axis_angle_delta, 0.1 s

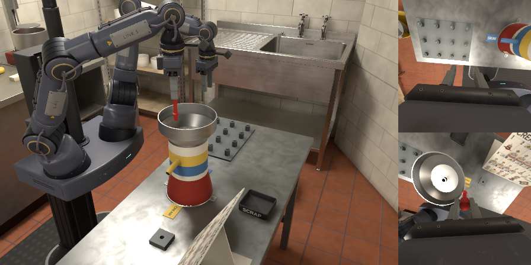R 487 -37 451, 0 0 -100, 46 -89 0, 22. L 399 351 316, 0 0 -100, 0 -100 0, 40. Base. Camera 977 -809 839, -41 77 -50, 88 47 -1

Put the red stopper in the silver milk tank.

right position: -1.0 6.7 -0.1; rotation: -0.02 0.02 1.00 3.0; gripper: 1.2
left position: 0.0 0.0 0.0
base: 0.0 0.0 0.0
